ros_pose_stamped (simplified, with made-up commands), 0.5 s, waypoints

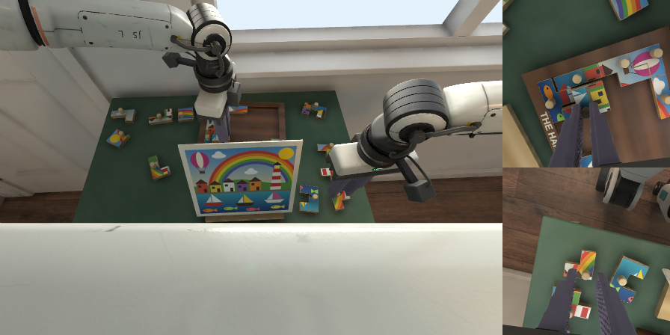R 329 -201 45, 0 0 -100, -14 99 0, 27. L 479 68 53, 0 0 -100, 98 -20 0, 10. Base. Head 0 62. Camera 134 0 522, 47 0 -88, 0 -100 0
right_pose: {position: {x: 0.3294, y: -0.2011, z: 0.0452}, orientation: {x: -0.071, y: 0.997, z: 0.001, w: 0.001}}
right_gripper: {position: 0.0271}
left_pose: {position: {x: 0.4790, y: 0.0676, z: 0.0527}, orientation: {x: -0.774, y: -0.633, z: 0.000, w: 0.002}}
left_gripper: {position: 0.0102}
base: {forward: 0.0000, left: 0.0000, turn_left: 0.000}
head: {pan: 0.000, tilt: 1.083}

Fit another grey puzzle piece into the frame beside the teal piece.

right_pose: {position: {x: 0.3293, y: -0.2012, z: 0.0355}, orientation: {x: -0.066, y: 0.998, z: 0.001, w: 0.001}}
left_pose: {position: {x: 0.4796, y: 0.0675, z: 0.0476}, orientation: {x: -0.775, y: -0.632, z: -0.001, w: 0.001}}
left_gripper: {position: 0.0001}
base: {forward: 0.0002, left: 0.0000, turn_left: -0.001}
head: {pan: -0.002, tilt: 1.081}
